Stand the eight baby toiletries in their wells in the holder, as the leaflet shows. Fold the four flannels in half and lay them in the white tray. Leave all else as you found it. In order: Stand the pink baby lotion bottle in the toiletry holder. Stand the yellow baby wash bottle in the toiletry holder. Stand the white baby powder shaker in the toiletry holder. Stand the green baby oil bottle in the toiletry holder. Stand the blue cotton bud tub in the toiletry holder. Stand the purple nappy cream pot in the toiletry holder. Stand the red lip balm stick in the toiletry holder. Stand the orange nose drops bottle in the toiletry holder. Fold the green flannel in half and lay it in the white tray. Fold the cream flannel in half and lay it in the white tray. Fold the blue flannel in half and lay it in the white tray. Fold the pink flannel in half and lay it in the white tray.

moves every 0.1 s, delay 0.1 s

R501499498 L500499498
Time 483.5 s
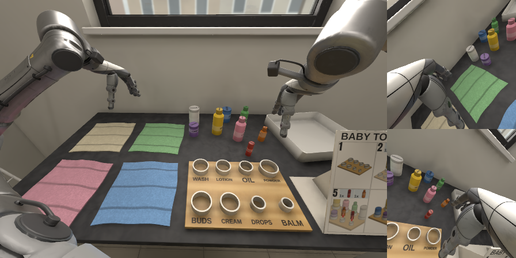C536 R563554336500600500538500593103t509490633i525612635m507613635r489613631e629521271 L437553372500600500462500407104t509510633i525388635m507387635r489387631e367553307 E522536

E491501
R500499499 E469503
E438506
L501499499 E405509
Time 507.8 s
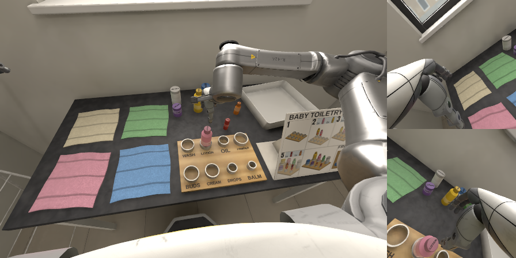C552 R514603360501600499487501599070t512508634i526594635m507594636r489544571e605548330 L372547324500600500514500401104t509510633i525388635m507387635r489387631e344547233 E492552

R496500539
R496500539
R496500539
R497500539t500499500i500501500m500501500
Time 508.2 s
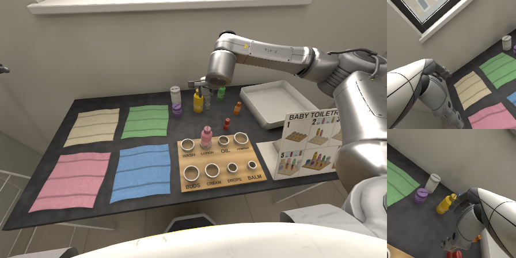C552 R512603377501600499487501599072t511507634i526595635m507595636r489544571e601548332 L372547324500600500514500401104t509510633i525388635m507387635r489387631e344547233 E492552

R497500538
R496499539
R496499539501500501500
R496500539t500499500i500501500m500501500
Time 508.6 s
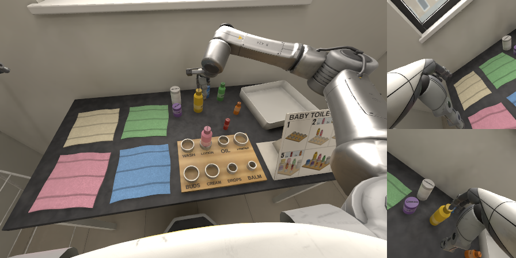C552 R510603395500600499487501599073t511506634i526596635m507596636r489544571e595549335 L372547324500600500514500401104t509510633i525388635m507387635r489387631e344547233 E492552

R496502537
R497505534e482509506
R499515523e485516504
R500527512e491519501
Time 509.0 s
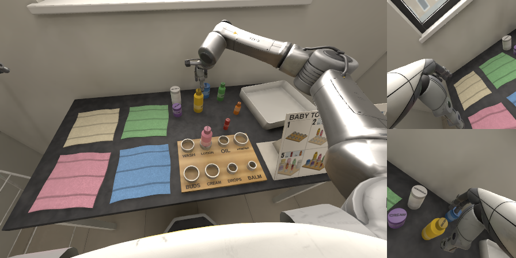C552 R508608407500600499487501599074t511506634i526596635m507596635r489544571e588552337 L372547324500600500514500401104t509510633i525388635m507387635r489387631e344547232 E492552

R501536504
R501538500
R501534498
R500528498
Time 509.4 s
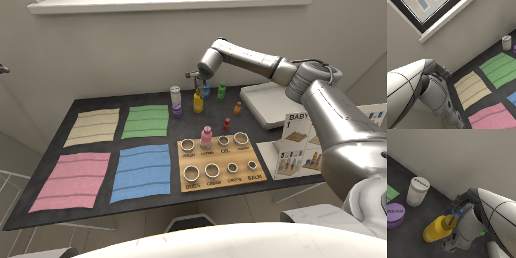C552 R508622408500600499486501599074t511506634i526596635m507596635r489544571e586560337 L372547324500600500514500401104t509510633i525388635m507387635r489387631e344547233 E492552

R501520499
R501511499
R501505499
hold
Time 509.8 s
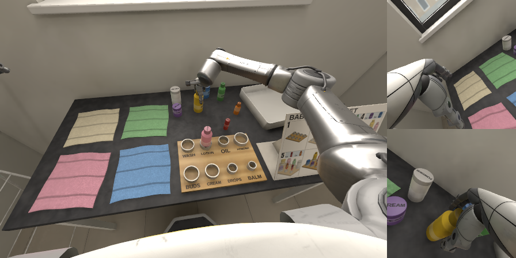C552 R508628408500600500487500599074t511506634i526596635m507596635r489544571e585563337 L372547324500600500514500401104t509510633i525388635m507387635r489387631e344547233 E492552

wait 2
Rt501504500i500496500m500497500
Rt501505500i500495500m500495500
Rt501505500i500495500m500495500
Rt501505500i500495500m500495500
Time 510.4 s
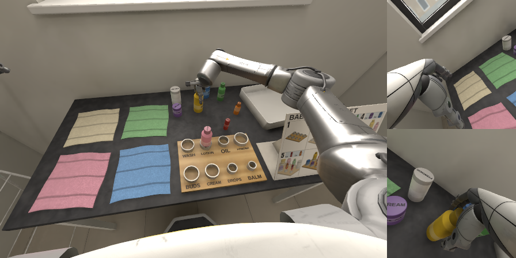C552 R508628408500600500487500599067t512509634i526592635m507593636r489544571e585563337 L372547324500600500514500401104t509510633i525388635m507387635r489387631e344547233 E492552

Rt501505500i500495500m500495500
Rt501505500i500495500m500495500
Rt501504500i500495500m500495500
Rt501504500i500495500m500495500
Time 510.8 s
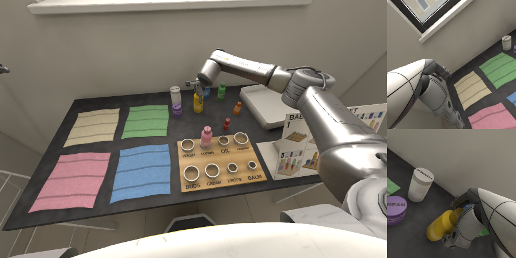C552 R508628408500600500487500599054t513515634i526585635m506586636r489544571e585563337 L372547324500600500514500401104t509510633i525388635m507387635r489387631e344547233 E492552

Rt501504500i500495500m500495500
Rt500499500i500495500m500495500
Ri499500500m500495500
Rt500504500i499498500m500498499
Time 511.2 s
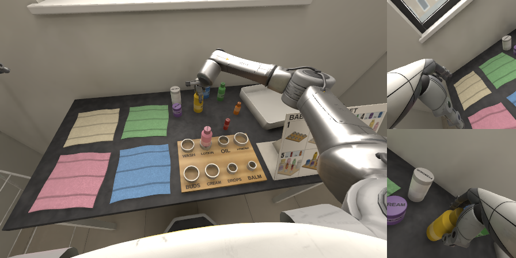C552 R508628408500600500487500599049t513515634i525582635m506580636r489544571e585563337 L372547324500600500514500401104t509510633i525388635m507387635r489387631e344547233 E492552

R501499498t501514498i499495499m500496498r500500498
Rt502522497i499491499m500493498r500500497
Rt502522496i499489498m500490497r500500497
Rt502522496i499488498m500489497r500500497
Rt501522496i499487498m500488497r500500497
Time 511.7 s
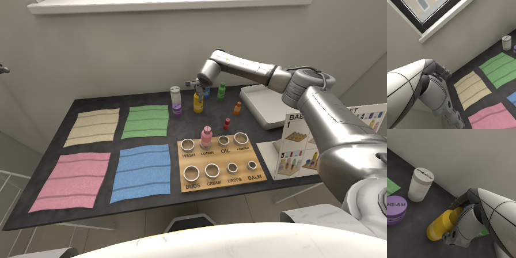C552 R508628408500600500487500599046t513519634i526581635m506581635r489544568e585563337 L372547324500600500514500401104t509510633i525388635m507387635r489387631e344547233 E492552

Rt501522496r500500497
Rt501522496m500489497r500501497
Rt501522496r500501497
Rt502523496r500501497
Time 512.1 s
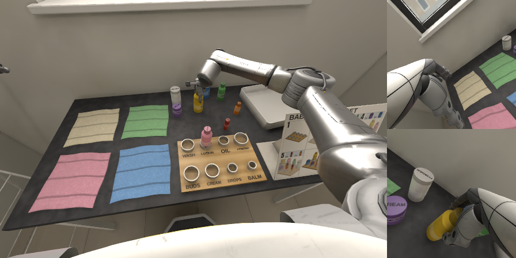C552 R508628408500600500487500599046t513518634i526581636m507580635r489544564e585563337 L372547324500600500514500401104t509510633i525388635m507387635r489387631e344547233 E492552

Rt502523496r500501497
R501498499t502523496
R501493499t502522495r500501499
R501486499t502522495r500501499
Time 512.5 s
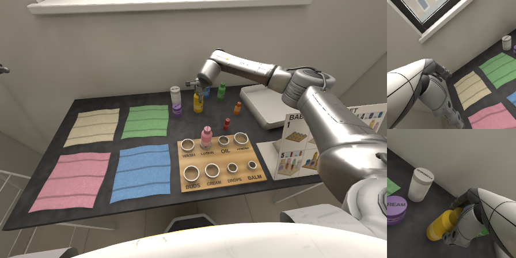C552 R508627408500600500487500599046t513518634i526581636m507580635r489546561e585563337 L372547324500600500514500401104t509510633i525388635m507387635r489387631e344547232 E492552

R501477499t502523495
R501470499t502522496
R501464497t502522496
R500465493t502522496
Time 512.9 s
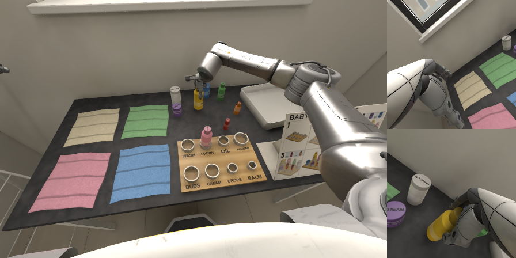C552 R508616407500600500487500599046t513518634i526581636m507580635r489546560e587557337 L372547324500600500514500401104t509510633i525388635m507387635r489387631e344547232 E492552

R498473484t502523496
R496485474t502523496
R494493467t502523496
R493497462t502523495e505503498
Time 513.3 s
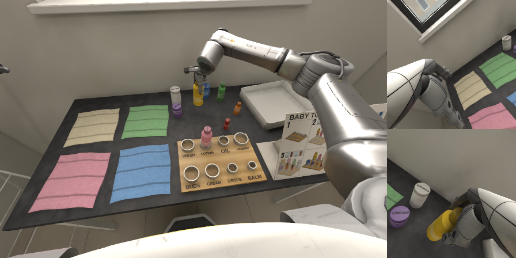C552 R506609400500600500487500599046t513518634i526581636m507580635r489546560e590552337 L372547324500600500514500401104t509510633i525388635m507387635r489387631e344547232 E492552

R493498460t502523495
R493499460t502523495
R493499460t502523496
R493499460t502522496
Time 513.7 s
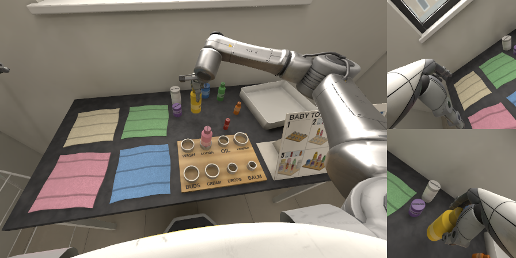C552 R502608381500600501487499599046t513518634i526581636m507580635r489546560e592553336 L372547324500600500514500401104t509510633i525388635m507387635r489387631e344547233 E492552

R492499460t502522495
R492499460t502523495
R492499460t502523496
R493499460t502523496
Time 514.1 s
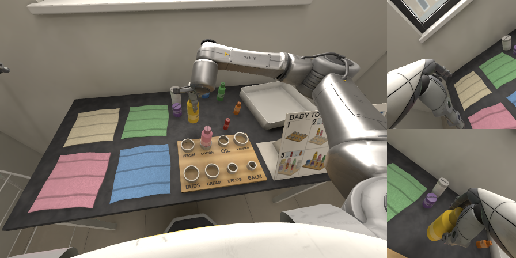C552 R499608366500600500487500599046t513518634i526581636m507580635r489546560e590553337 L372547324500600500514500401104t509510633i525388635m507387635r489387631e344547233 E492552

R493499460t502522496
R492499460t502523495e485507504
R492501461t502523495
R493503464t502523496
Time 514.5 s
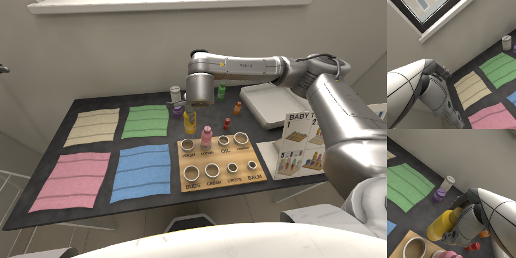C552 R495609347500600500487500599046t513518634i526581636m507580635r489546560e585555338 L372547324500600500514500401104t509510633i525388635m507387635r489387631e344547233 E492552

R495508474t502523496
R498512485t502523496
R500512493500500500500t502523495
R501508497t502523495
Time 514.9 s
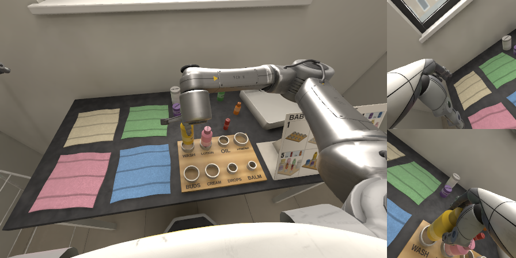C552 R494614340500600500487500599046t513518634i526581636m507580635r489546560e581559339 L372547324500600500514500401104t509510633i525388635m507387635r489387631e344547233 E492552

R501504497t502523495
Rt502523496
Rt502523496m500490498
Rt502523495
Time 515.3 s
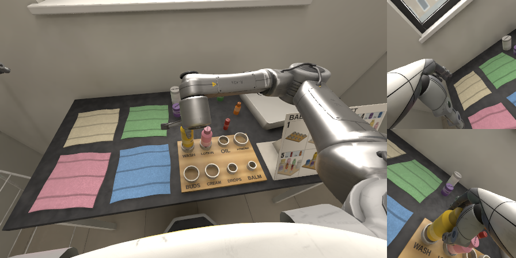C552 R494615340500600500487500599046t513518634i526581636m507580635r489546560e581560339 L372547324500600500514500401104t509510633i525388635m507387635r489387631e344547233 E492552

Rt502523495
R500500499t502522495
R500501498t502522496
R500502498t502522496
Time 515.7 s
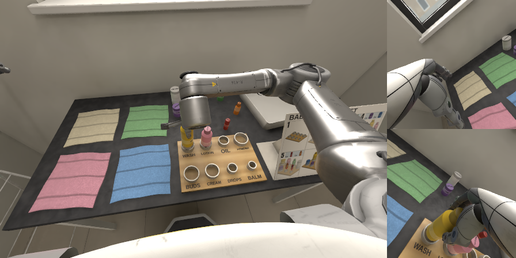C552 R493616340500600500487500599046t513518634i526581636m507581636r489546560e580560339 L372547324500600500514500401104t509510633i525388635m507387635r489387631e344547233 E492552

R501503498t502522496
R501504499t502522496
R501504499t502522496
R501504499t502522496
